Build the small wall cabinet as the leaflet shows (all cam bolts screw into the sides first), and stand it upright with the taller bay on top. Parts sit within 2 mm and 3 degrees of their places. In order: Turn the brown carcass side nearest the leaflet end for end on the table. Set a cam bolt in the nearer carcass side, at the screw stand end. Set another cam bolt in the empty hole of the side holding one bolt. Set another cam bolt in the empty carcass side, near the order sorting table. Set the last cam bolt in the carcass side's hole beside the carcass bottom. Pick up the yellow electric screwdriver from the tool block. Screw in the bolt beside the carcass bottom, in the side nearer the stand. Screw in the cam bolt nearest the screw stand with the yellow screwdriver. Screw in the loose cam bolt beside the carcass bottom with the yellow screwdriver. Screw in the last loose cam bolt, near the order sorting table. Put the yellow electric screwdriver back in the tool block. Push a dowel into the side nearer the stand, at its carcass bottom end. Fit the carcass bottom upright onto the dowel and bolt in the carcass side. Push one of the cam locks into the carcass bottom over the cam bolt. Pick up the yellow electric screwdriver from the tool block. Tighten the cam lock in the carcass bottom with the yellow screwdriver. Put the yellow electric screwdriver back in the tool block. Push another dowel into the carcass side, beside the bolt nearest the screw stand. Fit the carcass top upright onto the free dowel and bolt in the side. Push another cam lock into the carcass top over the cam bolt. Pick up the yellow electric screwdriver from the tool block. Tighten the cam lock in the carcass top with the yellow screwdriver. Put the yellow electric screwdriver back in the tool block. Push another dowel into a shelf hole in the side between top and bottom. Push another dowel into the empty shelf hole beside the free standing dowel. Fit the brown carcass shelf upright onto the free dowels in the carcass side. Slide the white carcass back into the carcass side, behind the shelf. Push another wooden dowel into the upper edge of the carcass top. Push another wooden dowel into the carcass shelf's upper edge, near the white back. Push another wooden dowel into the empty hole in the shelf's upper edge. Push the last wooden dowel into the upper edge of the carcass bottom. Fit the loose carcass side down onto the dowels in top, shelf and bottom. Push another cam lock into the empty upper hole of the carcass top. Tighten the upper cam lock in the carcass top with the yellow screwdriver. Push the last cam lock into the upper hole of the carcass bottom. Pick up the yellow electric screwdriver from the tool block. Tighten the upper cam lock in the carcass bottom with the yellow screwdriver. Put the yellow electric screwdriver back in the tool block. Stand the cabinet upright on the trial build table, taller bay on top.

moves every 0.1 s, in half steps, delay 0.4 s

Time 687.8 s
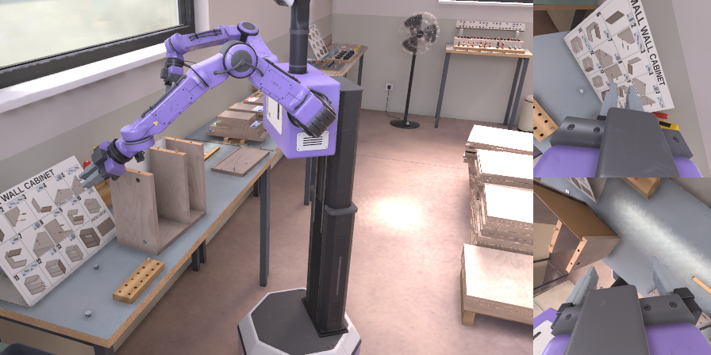C525 R411624687489591460456532584094e480572764 L375643548423564503456444570019e482560571

L512548471556424499500
L515550474556424499500e494524475
L522554476554424500500e493524479
L527556479552424500500e490524488
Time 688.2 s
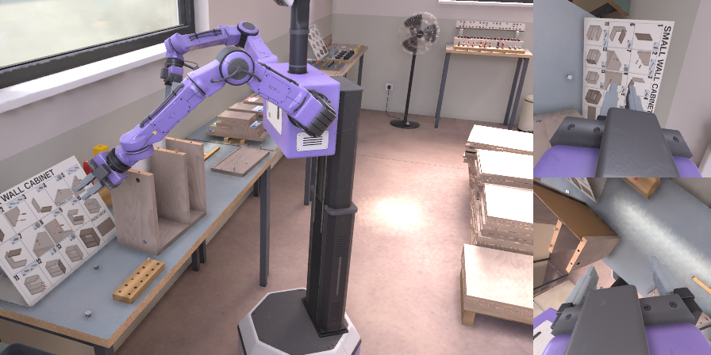C525 R411624687489591460456532584094e480572764 L374651542425565490434426514019e480565566

L532556482552422498500e492522488
L535558485552422498500e491524490
L539560490551422496500e491524490
L542564495549422495500e491526490
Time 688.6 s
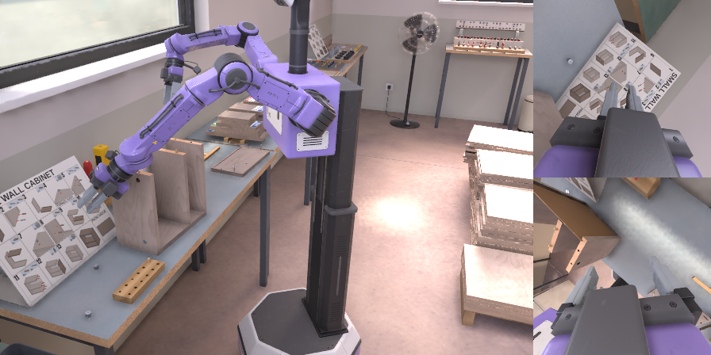C525 R411624687489591460456532584094e480572764 L377659538431570481438430465019e479568563

L546562498549420495500e491524492
L549564503546418494500
L553560508546418492500
L555560516545418490500
